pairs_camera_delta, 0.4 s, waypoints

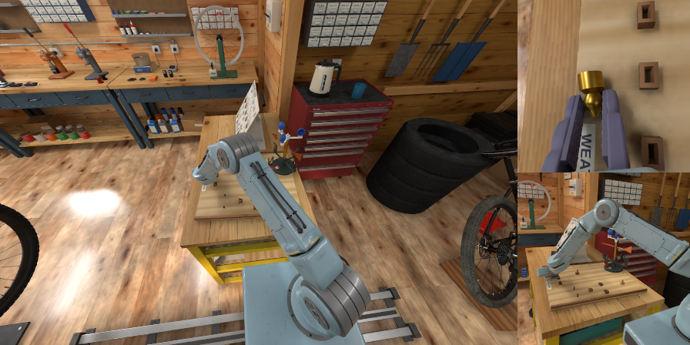R -264 -18 936, -17 -12 98, 98 -16 15, 18. Base. Camera 709, 0 -67 -74

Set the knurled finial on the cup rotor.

position x=+98 y=-90 z=-57 rotation rx=-1.6 ry=+2.5 rz=+2.0 grip=-18 | base forward=+0 left=+0 turn_left=+0.0
